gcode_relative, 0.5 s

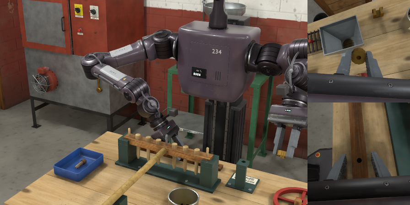R 360 0 877, -1 64 -77, 100 1 0, 48. L 568 392 1097, 57 1 -82, -30 -93 -22, 27. Base. Camera 1561 558 1631, -81 -45 -38, -49 87 0

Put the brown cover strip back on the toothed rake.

T1 G91 G1 X-0.2 Y0.0 Z-1.3 A0.0 B0.0 C0.0 S8.2
T2 G91 G1 X0.0 Y0.0 Z0.0 A0.0 B0.0 C0.0 S0.0
